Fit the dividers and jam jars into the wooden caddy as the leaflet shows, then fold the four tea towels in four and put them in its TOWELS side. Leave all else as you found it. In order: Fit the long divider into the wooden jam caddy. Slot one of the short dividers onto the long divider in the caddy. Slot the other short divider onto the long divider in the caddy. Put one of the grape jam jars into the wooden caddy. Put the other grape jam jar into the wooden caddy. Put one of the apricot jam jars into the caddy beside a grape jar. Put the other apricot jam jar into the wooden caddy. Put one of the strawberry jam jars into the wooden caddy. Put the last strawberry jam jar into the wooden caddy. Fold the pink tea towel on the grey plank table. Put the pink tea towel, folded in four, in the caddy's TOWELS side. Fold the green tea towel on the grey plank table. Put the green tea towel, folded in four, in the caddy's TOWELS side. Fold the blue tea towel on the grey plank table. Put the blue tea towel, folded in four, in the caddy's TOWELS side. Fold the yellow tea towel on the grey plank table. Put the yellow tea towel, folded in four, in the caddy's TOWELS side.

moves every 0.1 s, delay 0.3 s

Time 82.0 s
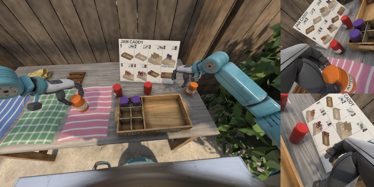C553 R559611352500600500451500587061t515509624i521585626m504584625e610579274 L424600315500600500449500414043t515485624i521426625m504427625e366535240

R545506514501506500500
R539514512501505500500
R531522509500504499500
R518529505500503499500
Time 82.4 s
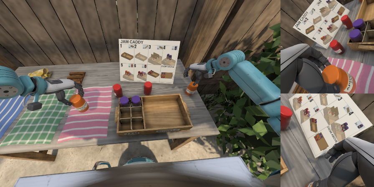C553 R578612358500600500458500591061t515509624i521585626m504584625e615575271 L424600315500600500449500414043t514485624i521426625m504427625e366535240

R506530502
R501525500
R500518500
R500509500
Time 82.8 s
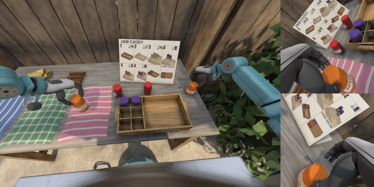C553 R589621361500600500463500593061t515509624i521585626m504584625e615576270 L424600315500600500449500414043t514485624i521426625m504427625e366535240

hold
hold
hold
Rt500503500i500499500m501497500
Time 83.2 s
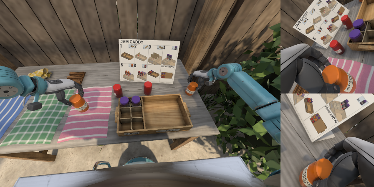C553 R589628361500600500463500593061t515509624i521585626m504584625e613579269 L424600315500600500449500414043t514485624i521426625m504427625e366535240

Rt500505500i500497500m501495500
Lt504464490
Rt500505500i500496500m500495500
Rt500504500i500496500m500495500
Rt500499500i500496500m500495500
Ri500495500m500495500
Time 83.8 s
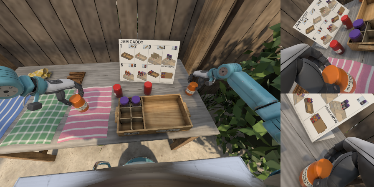C553 R589628361500600500463500593054t515513624i521583626m504580625e613579269 L424600315500600500449500414043t514485624i521426625m504427625e366535240

Ri500494500m499500500
Ri500494500m500501500
Ri500493500
Rt501508500i500494499m500496499
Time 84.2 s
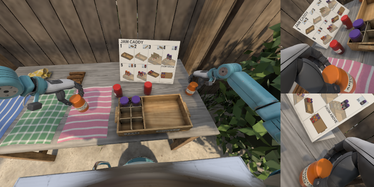C553 R589628361500600500463500593049t515513624i521578626m504576626e613579269 L424600315500600500449500414043t514485624i521426625m504427625e366535240

Rt501521497i500487497m500491498
Rt503534493i499480494m500488497
Rt503535491i499478493m500489497
Rt503536490i499476492m501487496
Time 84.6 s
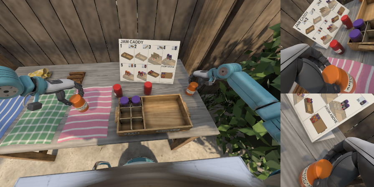C553 R589628361500600500463500593048t515512624i521573626m504576626e613579269 L424600315500600500449500414043t514485624i521426625m504427625e366535240

hold
hold
Ri499476493
hold
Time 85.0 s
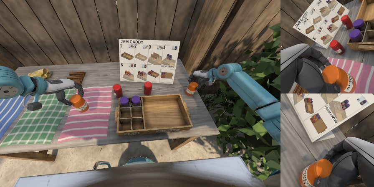C553 R589628361500600500463500593044t515515624i521573625m504574625e613579269 L424600315500600500449500414043t514485624i521426625m504427625e366535240

hold
L506499499500501500500
L514499499
L524499499500502500500
L531500499500504500500
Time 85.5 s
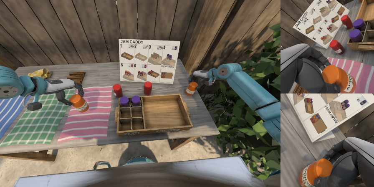C553 R589628361500600500463500593043t515515624i522573625m505574625e613579269 L424600315500600500449500414043t514485624i521426625m504427625e366535240

L539500498500505500500
L543500498500505500500
L546500497500505500500e516492537
L546500497500505499500
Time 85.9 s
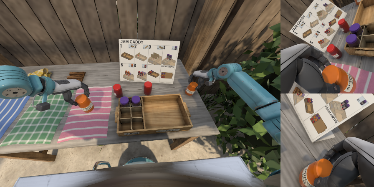C553 R589628361500600500463500593043t515515624i522573625m505574625e613579269 L433600314500600500446500416043t514485624i521426625m504427625e368534247

L546499497500505499500
L545500498500505500500
L544502498500505500500
Rt504535491 L542504498500504500500
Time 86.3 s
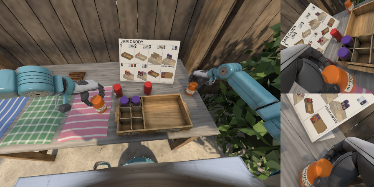C553 R589627361500600500463500593043t515515624i522573625m505574625e614579269 L451600313500600500440500420043t514485624i521426625m504427625e375531261

L535508499500503499500e527507527
L526513500e521508520
L517514500
L511511500500501500500
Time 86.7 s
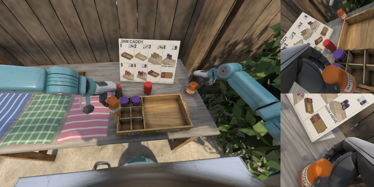C553 R589627361500600500463500593043t515515624i522573625m505574625e613579269 L470601312500600500435500424043t514485624i521426625m504427625e386532276

L505505501
Lt505464490
hold
hold
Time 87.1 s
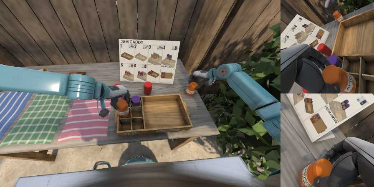C553 R589628361500600500463500593043t516515625i522573625m505573625e613579269 L478607312500600500434500425043t514485624i521426625m504427625e393536283

hold
L500502500
L500505501
L500507501
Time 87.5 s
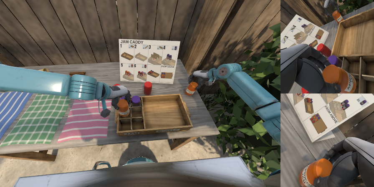C553 R589628361500600500463500593043t516515625i522573625m505573625e613579269 L478608312500600500434500425043t516485624i521426625m504427625e393537284

L500508501
Rt504536490 L500509500
L500510500
L500513500
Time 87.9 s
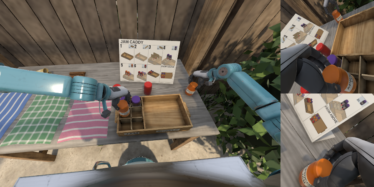C553 R589628361500600500463500593043t516515625i522573625m505573625e613579269 L478610313500600500434500425043t516485624i521426625m504427625e393538284

L500516500t502463490
L500517499
L500517500
L500515500e503510501
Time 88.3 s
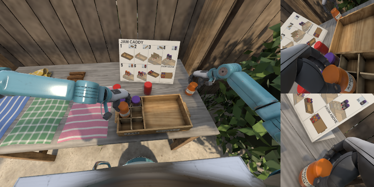C553 R589628361500600500463500593043t516515625i522573625m505573625e613579269 L478614313500600500434500425043t516485624i521426625m504427625e394542284

L500514500e503508501
L501510500e502506501
L501507499e501505500
L500504500e501503500
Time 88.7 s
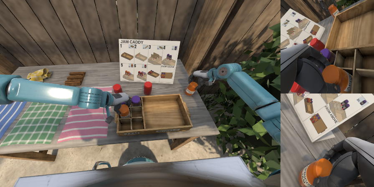C553 R589628361500600500463500593043t516515625i522573625m505573625e613579269 L478622313500600500434500425043t515485625i521426625m504427625e394547284

L499503500e501502500
Le500501500
L500500500
hold
